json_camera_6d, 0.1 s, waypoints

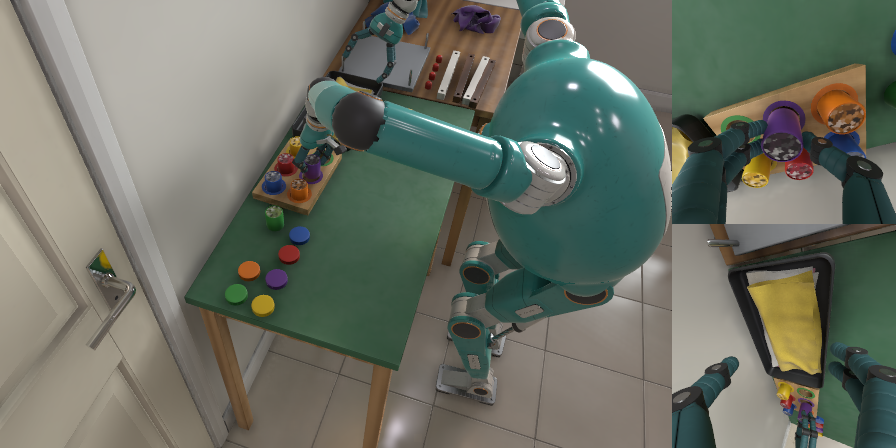R 79 -439 1525, -49 68 54, 82 58 1, 100, tips 0 -59 146, 12 58 147, -12 57 147. L -60 -151 1361, -15 53 84, -70 54 -46, 34, tips 0 26 145, 12 -25 146, -12 -25 146. Base. Camera 1009, 1 -65 -76
{"right": {"position": [0.079, -0.439, 1.525], "rotation": [0.302, -0.446, 0.843, 0.816, 0.577, 0.013], "gripper": 0.100, "thumb": [0.000, -0.059, 0.146], "index": [0.012, 0.058, 0.147], "middle": [-0.012, 0.057, 0.147]}, "left": {"position": [-0.060, -0.151, 1.361], "rotation": [0.700, 0.655, -0.286, -0.699, 0.544, -0.465], "gripper": 0.034, "thumb": [0.000, 0.026, 0.145], "index": [0.012, -0.025, 0.146], "middle": [-0.012, -0.025, 0.146]}, "base": [0.000, 0.000, 0.000]}

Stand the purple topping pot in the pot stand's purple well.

{"right": {"position": [0.079, -0.439, 1.525], "rotation": [0.301, -0.448, 0.842, 0.816, 0.578, 0.016], "gripper": 0.100, "thumb": [0.000, -0.059, 0.146], "index": [0.012, 0.058, 0.147], "middle": [-0.012, 0.058, 0.147]}, "left": {"position": [-0.063, -0.149, 1.367], "rotation": [0.704, 0.651, -0.284, -0.695, 0.548, -0.465], "gripper": 0.019, "thumb": [0.000, 0.010, 0.140], "index": [0.012, -0.014, 0.143], "middle": [-0.012, -0.013, 0.143]}, "base": [0.000, 0.000, 0.000]}
